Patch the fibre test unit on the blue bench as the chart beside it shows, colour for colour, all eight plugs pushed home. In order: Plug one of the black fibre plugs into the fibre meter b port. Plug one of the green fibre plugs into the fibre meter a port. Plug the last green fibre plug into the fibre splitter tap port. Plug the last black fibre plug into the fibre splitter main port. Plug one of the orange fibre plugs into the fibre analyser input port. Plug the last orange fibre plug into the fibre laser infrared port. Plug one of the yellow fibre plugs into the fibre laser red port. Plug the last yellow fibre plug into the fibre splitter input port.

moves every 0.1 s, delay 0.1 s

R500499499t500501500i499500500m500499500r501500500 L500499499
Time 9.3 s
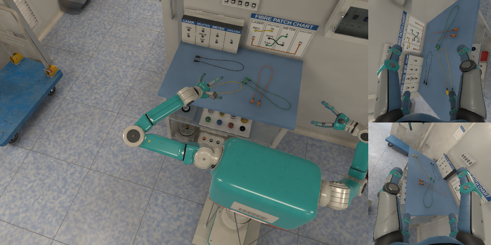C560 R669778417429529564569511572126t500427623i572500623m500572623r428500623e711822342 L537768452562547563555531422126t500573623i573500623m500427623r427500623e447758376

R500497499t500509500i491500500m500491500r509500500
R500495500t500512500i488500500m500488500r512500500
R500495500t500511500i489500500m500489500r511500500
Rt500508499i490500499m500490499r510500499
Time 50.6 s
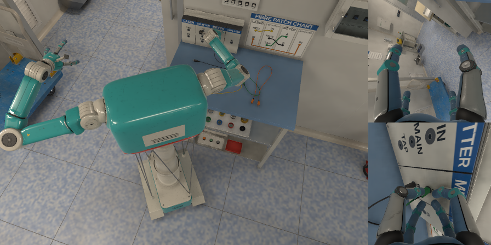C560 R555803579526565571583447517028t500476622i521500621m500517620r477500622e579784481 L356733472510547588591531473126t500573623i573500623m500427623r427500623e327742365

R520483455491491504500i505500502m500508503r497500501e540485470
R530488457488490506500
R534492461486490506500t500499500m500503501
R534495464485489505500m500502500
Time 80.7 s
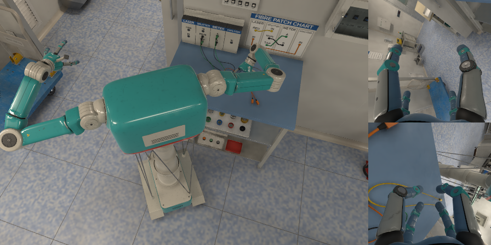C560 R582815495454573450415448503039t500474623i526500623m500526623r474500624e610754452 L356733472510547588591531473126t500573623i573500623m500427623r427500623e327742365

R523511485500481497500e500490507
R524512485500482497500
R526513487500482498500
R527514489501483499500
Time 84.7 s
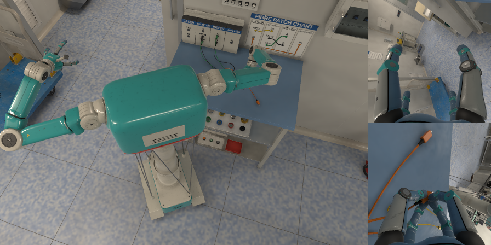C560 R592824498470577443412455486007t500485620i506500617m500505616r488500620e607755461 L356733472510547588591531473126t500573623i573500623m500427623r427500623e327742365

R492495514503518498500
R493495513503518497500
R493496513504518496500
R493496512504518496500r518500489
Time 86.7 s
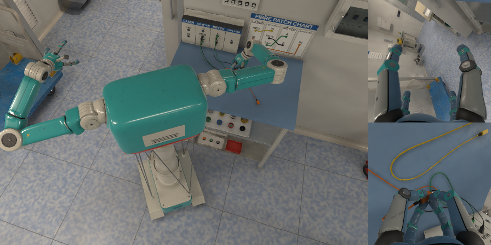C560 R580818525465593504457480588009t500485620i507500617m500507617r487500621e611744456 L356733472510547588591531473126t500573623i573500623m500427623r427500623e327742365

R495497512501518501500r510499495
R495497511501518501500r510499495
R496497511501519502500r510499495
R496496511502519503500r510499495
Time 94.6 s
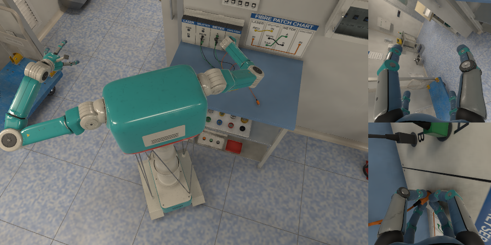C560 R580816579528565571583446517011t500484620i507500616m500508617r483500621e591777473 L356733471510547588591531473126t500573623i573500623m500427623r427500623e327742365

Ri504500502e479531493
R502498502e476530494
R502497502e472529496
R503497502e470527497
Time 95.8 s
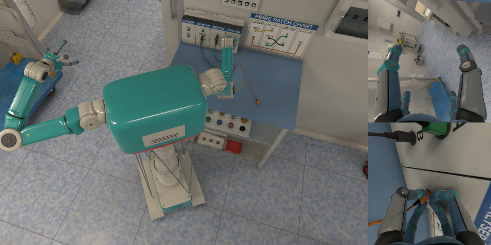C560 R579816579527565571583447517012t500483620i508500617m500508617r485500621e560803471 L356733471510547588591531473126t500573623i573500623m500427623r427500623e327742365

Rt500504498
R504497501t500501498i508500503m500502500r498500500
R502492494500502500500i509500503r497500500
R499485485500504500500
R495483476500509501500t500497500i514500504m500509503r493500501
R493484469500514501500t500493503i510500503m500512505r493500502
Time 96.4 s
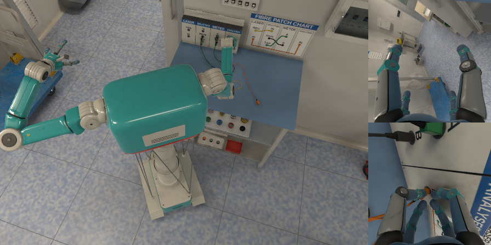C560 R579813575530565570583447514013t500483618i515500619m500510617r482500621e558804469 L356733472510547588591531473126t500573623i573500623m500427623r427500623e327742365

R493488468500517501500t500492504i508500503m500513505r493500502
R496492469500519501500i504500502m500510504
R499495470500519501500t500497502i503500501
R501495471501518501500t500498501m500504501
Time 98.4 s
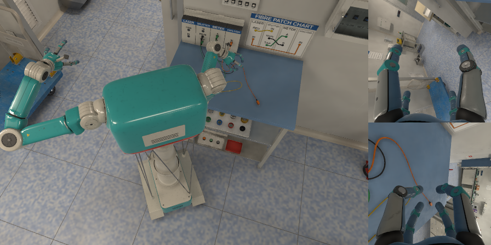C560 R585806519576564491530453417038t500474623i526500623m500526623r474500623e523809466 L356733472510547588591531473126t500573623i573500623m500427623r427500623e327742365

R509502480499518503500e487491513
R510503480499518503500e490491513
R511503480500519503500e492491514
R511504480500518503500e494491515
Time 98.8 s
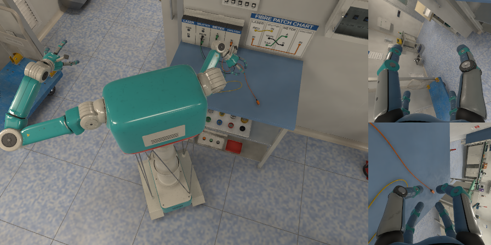C560 R588808510568567471509452412038t500474623i526500623m500526623r474500623e518805472 L356733472510547588591531473126t500573623i573500623m500427623r427500623e327742365

R511504480500518503500e497491515
R512505480500518503500e499491516
R514506480500518504500e502490517
R515507480500518504500e505490517
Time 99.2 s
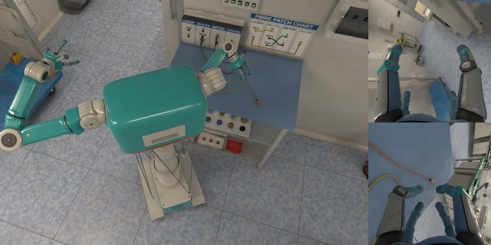C560 R593810501554570454487453413038t500474623i526500623m500526623r474500623e518801479 L356733472510547588591531473126t500573623i573500623m500427623r427500623e327742365

R515508480501518503500e507490517
R516509480501518503500e509491517
R517511480501518503500e511489518
R518513480501518502500e512487519
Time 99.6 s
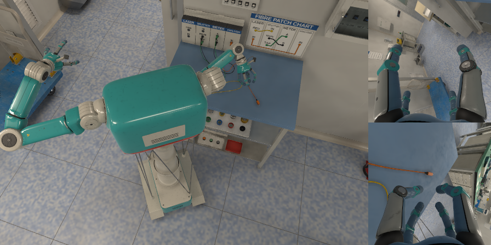C560 R599814492536573442466452419038t500474623i526500623m500526623r474500623e522796486 L356733472510547588591531473126t500573623i573500623m500427623r427500623e327742365

R518515481501517501500e515488517
R518517482501516501500e518491514
R517518486501513501500e519492512
R515518491501510501500e518496507
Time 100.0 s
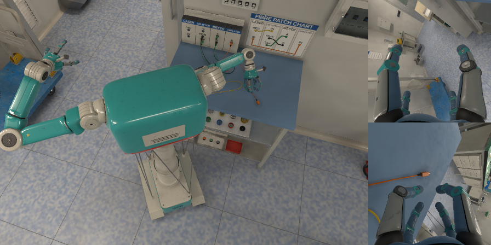C560 R606822484519575436448453429038t500474623i526500623m500526623r474500623e530792492 L356733472510547588591531473126t500573623i573500623m500427623r427500623e327742365

R511515496501506500500
R507512498
R504507499
hold
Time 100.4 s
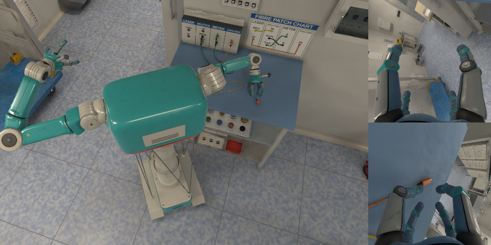C560 R610829482514575435443453433038t500474623i526500623m500526623r474500623e534792492 L356733472510547588591531473126t500573623i573500623m500427623r427500623e327742365

hold
hold
Re501502497
R500498501e505509490
Re509515484
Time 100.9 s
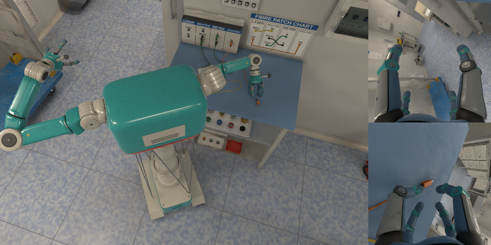C560 R610829482515575436443453432038t500474623i526500623m500526623r474500623e535794490 L356733472510547588591531473126t500573623i573500623m500427623r427500623e327742365

Re511516481
Re510513483
hold
hold
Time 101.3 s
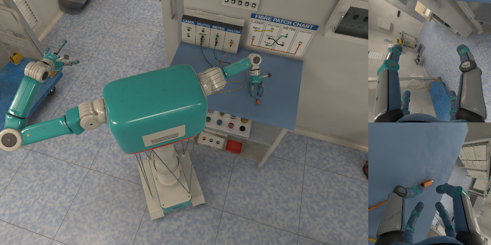C560 R610829482515575435443453433038t500474623i526500623m500526623r474500623e538799484 L356733472510547588591531473126t500573623i573500623m500427623r427500623e327742365

hold
hold
R502500499
R506502493500501500500e502499501
R509505488500503500500e503497504
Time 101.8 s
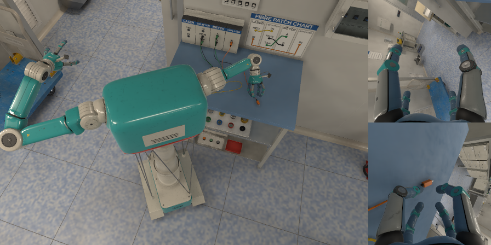C560 R611829482514575435443453433038t500474623i526500623m500526623r474500623e539799484 L356733472510547588591531473126t500573623i573500623m500427623r427500623e327742365

R510509486500503500500e503496505
R509512487500502500500e503497504
R506512491e502499501
R503510495t500503500i497500500m500497500r503500500
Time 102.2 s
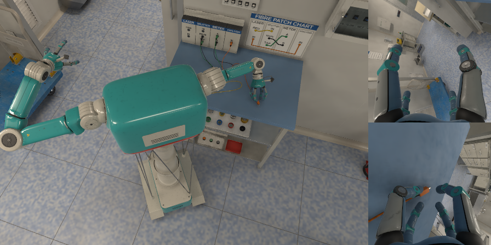C560 R614833477512575435441453435038t500474623i526500623m500526623r474500623e540798486 L356733472510547588591531473126t500573623i573500623m500427623r427500623e327742365

R501507497t500505498i492500497m500492497r508500497
R500504499t500502500i498500500m500498500r503500500
R500503499500500500500t500503501i497500501m500497501r503500501
R500503500i499500502m500499502
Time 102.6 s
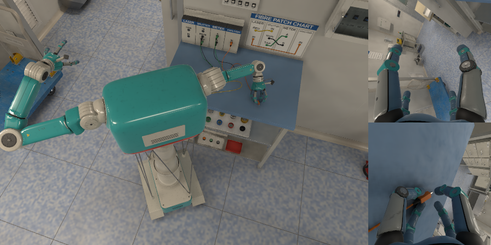C560 R615836475512575435441453435029t500479621i521500621m500521621r479500621e540798485 L356733472510547588591531473126t500573623i573500623m500427623r427500623e327742365

R500504499t500501502i497500501m500497501r502500502
R500504499t500502501i495500500m500495500r502500501
R500504498t500502501i495500500m500495500r502500501
R500505498t500497501i495500500m500495500r497500501
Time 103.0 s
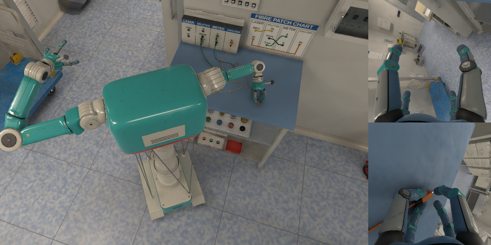C560 R615837476512575435440453435022t500484622i519500623m500519623r484500622e540798485 L356733472510547588591531473126t500573623i573500623m500427623r427500623e327742365

Ri495500500m500495500
R500504498t500507497i487500493m500487493r512500495
Rt500517491i475500483m500475483r524500485
Rt500524485i468500473m500468473r533500475
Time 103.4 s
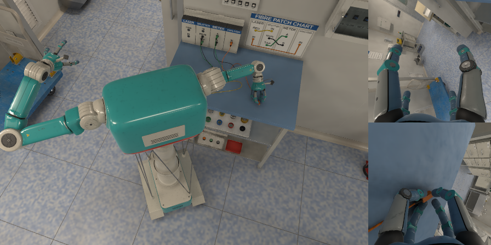C560 R615837476512575435440454435011t500485621i510500621m500510621r486500621e541798485 L356733471510547588591531473126t500573623i573500623m500427623r427500623e327742365

Ri474500478m500476480
Rt500523484i479500483m500478482
Rt500522485i478500483e503507491
R500503499r531500476e507512483
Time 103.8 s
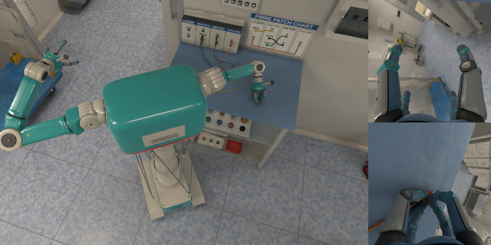C560 R615837476512575435440453435005t500486621i505500617m500505616r487500621e541799484 L356733472510547588591531473126t500573623i573500623m500427623r427500623e327742365

Re509513479
R500503500e510512480
R499495501e504506491
R497483504501499500500
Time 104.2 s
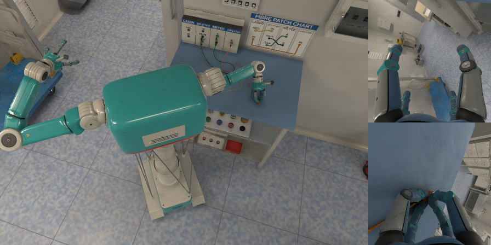C560 R615837475512575435440453435005t500486621i505500617m500505616r487500621e544803478 L356733471510547588591531473126t500573623i573500623m500427623r427500623e327742365

R491472512501494500500t500521486i479500484m500480485r530500477
R483469521501488500500t500515491i486500491m500487492r523500485
R479473527501483499500t500514492i487500492m500489493r522500486
R479480529502482498500
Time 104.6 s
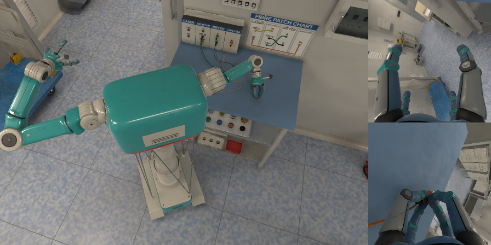C560 R610826482520576438449454427005t500487621i506500618m500505617r486500621e537802480 L356733472510547588591531473126t500573623i573500623m500427623r427500623e327742365

R480485529503482498500t500514492i487500491
R481489527504482497500r521500487
R482492526504482497500
R482493524505482498500t500513492i488500492m500490493
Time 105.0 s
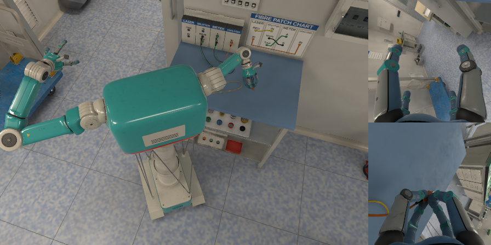C560 R602820495539577450469460414005t500486621i506500618m500505617r486500621e526802479 L356733472510547588591531473126t500573623i573500623m500427623r427500623e327742365

R483494523506482498500
R484495522506482498500
R485496522506482498500
R485496522507482499500
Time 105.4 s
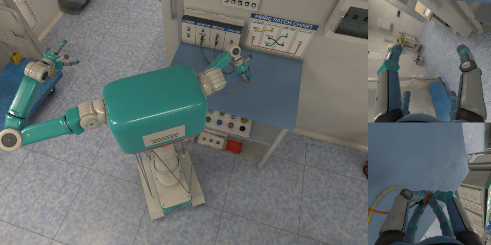C560 R595818506553579469493468406005t500486621i506500618m500505617r486500622e518803476 L356733472510547588591531473126t500573623i573500623m500427623r427500623e327742365

R485496521507482499500
R486496521506482500500
R485497521505482500500
R485497521505482500500
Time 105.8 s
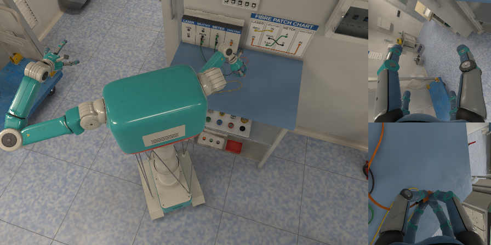C560 R590817515558581489515476404005t500486621i506500618m500505617r486500622e513803473 L356733472510547588591531473126t500573623i573500623m500427623r427500623e327742365

R485498521504482501500e496503491
R485497521503482501500e502505491
R484497520502481500500e508507490
R483497520501481500500e508506492
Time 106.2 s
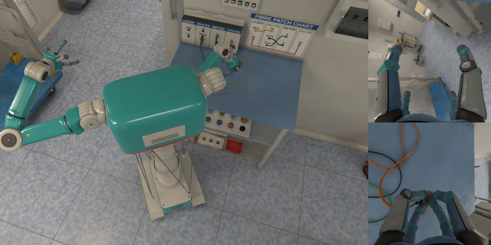C560 R582817527557581512544482412005t500486621i506500618m500505617r486500622e512805468 L356733472510547588591531473126t500573623i573500623m500427623r427500623e327742365

R483498520499481500500
R483498520498481499500
R482498520498481498500
R482497519497481498500
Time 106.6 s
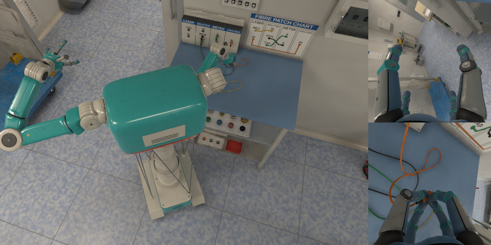C560 R576816535553581525564481426005t500486621i506500618m500505617r486500622e513806467 L356733472510547588591531473126t500573623i573500623m500427623r427500623e327742365

R482497518496482497500
R481498519496482496500
R480498518496482495500
R479497517497482495500
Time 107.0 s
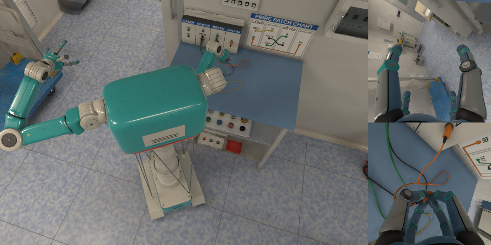C560 R567816545548580536582473451005t500486621i506500618m500505617r486500622e513806467 L356733472510547588591531473126t500573623i573500623m500427623r427500623e327742365

R478498517497482495500
R478498517497482494500
R476498517498482494500
R475498516498482495500
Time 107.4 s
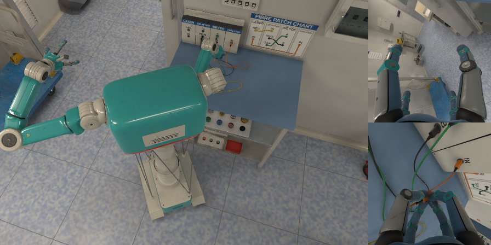C560 R558815552544579543589465472005t500486621i506500618m500505617r486500622e513806468 L356733472510547588591531473126t500573623i573500623m500427623r427500623e327742365

R473499515498482495500
R471498515499482495500
R468498514500482496500e501501498
R464499513500482497500
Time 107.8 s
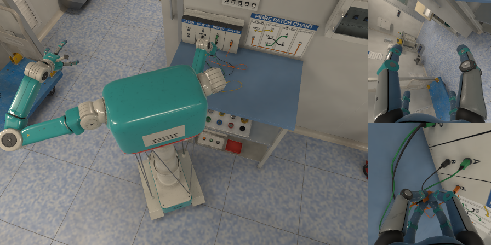C560 R545815560537576553590456501005t500486621i506500618m500505617r486500622e513806467 L356733472510547588591531473126t500573623i573500623m500427623r427500623e327742365

R460499513500483498500
R454499513500484499500e495498502
R457500513501489499500e502498506
R466501512501495500500e501496508
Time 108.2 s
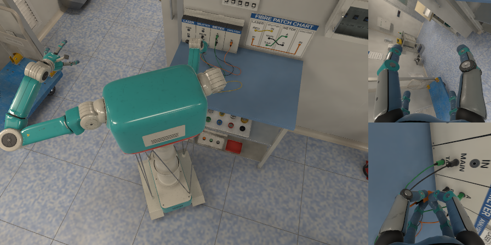C560 R527815566525575561585453523005t500486621i506500618m500505617r486500622e512805468 L356733472510547588591531473126t500573623i573500623m500427623r427500623e327742365

R472501512
R473501512
R470504519
R467508529
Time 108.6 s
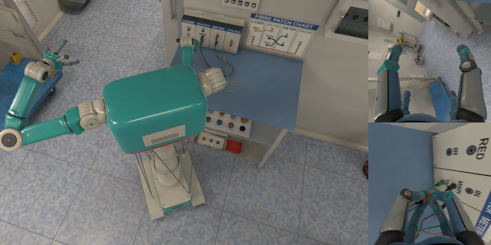C560 R514816572524575562585453524005t500486621i506500618m500505617r486500622e509801473 L356733472510547588591531473126t500573623i573500623m500427623r427500623e327742365

R474510534t500514492i487500491m500489492
R486511533t500516490i484500489m500486490r525500484
R495509526t500518488i482500486m500483487r527500480
R501506518t500520487i480500484m500482485r529500478
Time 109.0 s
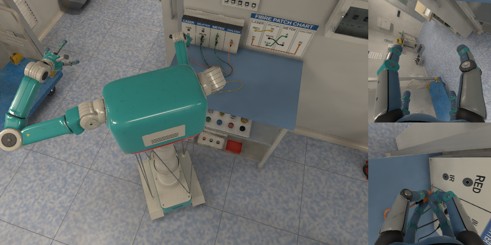C560 R505822587524575562585453524005t500487621i506500618m500505617r486500622e508793485 L356733472510547588591531473126t500573623i573500623m500427623r427500623e327742365

R502503510t500519488i481500485m500482486r528500479
Rt500513493i488500492m500490493r521500487
hold
hold
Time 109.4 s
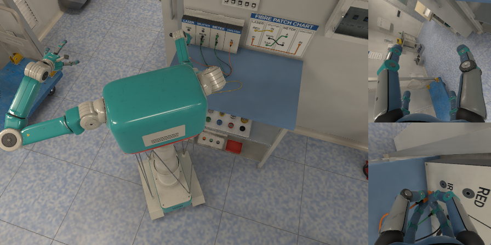C560 R506823591524575562585453524004t500487621i506500618m500505617r486500622e509791487 L356733472510547588591531473126t500573623i573500623m500427623r427500623e327742365

R497497506501500500500
R495496512502500499500
R498497514
R502498511
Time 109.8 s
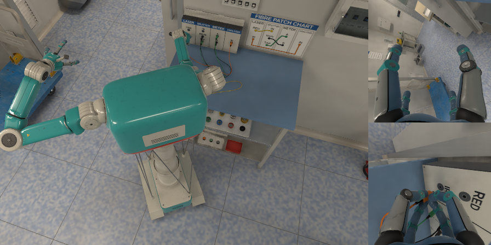C560 R504823594525574563585452523005t500486622i506500618m500505617r486500622e509788491 L356733472510547588591531473126t500573623i573500623m500427623r427500623e327742365

R503498509
R502498507
R502499506
R501499505
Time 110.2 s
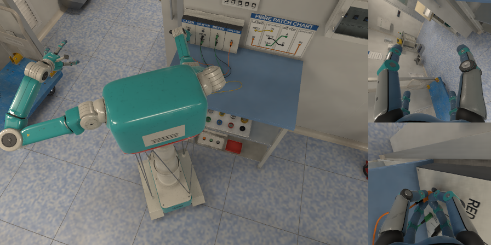C560 R506822598525574563585452523005t500486622i506500618m500505617r486500622e510785494 L356733472510547588591531473126t500573623i573500623m500427623r427500623e327742365

Rt500515491i486500491m500487492r523500485
Rt500517489i484500488m500485489r526500482
Rt500519487i481500485m500482486r528500479
R501499502m500483487
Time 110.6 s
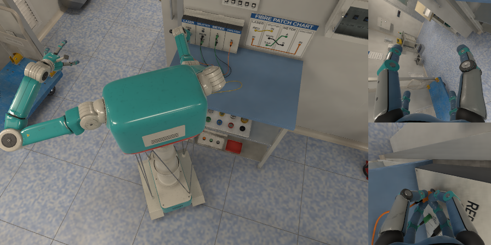C560 R506822598525574563585452523005t500487621i506500618m500505617r486500622e510784495 L356733471510547588591531473126t500573623i573500623m500427623r427500623e327742365

Rm500482486r529500479
R502500505502500500500i480500485r530500478
R502501507504500499500t500519487i480500484m500481485r530500477
R503501509506500499500t500520487i479500484
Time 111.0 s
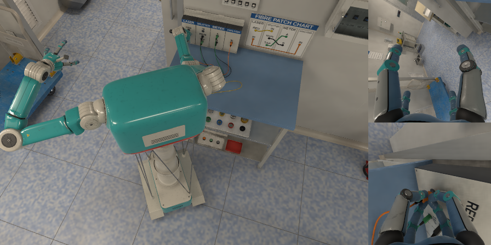C560 R506822599525573564585452522004t500487621i506500617m500504617r486500622e510784495 L356733471510546588591531473126t500573623i573500623m500427623r427500623e327742365

R504501510507500499500
R504501510507499498500
R503502508505499498500
R502501505504500499500
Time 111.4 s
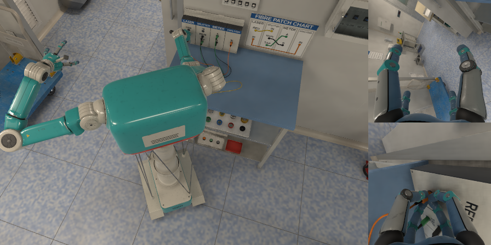C560 R506823600526567569583448519003t500487621i506500617m500504617r486500621e511786493 L356733471510546588591531473126t500573623i573500623m500427623r427500623e327742365

R501500501
R500499498
R500499495
hold
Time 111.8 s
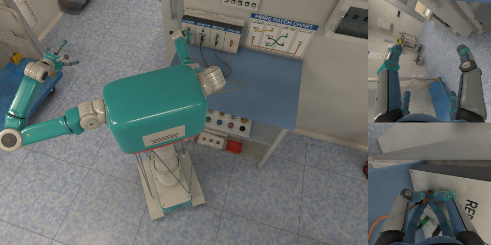C560 R506823600527565571583447517004t500487621i506500617m500504617r486500622e511788491 L356733472510547588591531473126t500573623i573500623m500427623r427500623e327742365

R499499496t500518488i482500486m500484487r528500480
Rt500520487i479500484m500481485r530500477
hold
R499499497
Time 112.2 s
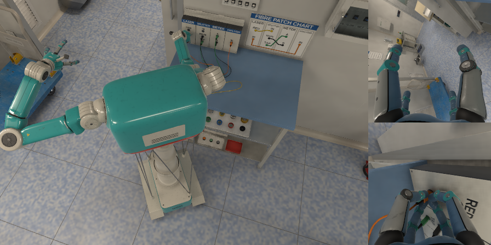C560 R506823599527565571583447517003t500487621i506500617m500504617r486500622e511788491 L356733472510547588591531473126t500573623i573500623m500427623r427500623e327742365

R500499501
R501500505
R502500507
R503501508t500515491i485500489m500486490r524500485
